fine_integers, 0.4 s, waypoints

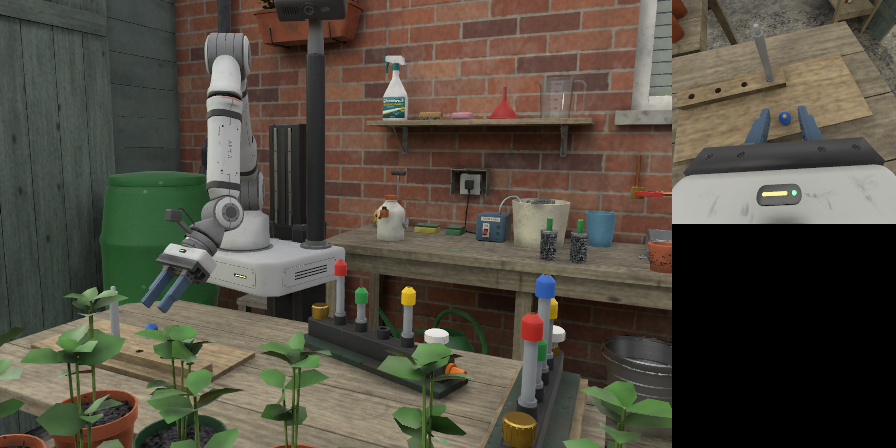R 507 272 72, 74 3 -67, 6 -100 1, 40. Camera 1053 1165 373, -76 -63 -15, -64 77 1
50700,27186,7234,-28555,-856,-12756,3971

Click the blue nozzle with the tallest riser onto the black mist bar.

51905,27342,2771,-28586,-736,-12771,3971
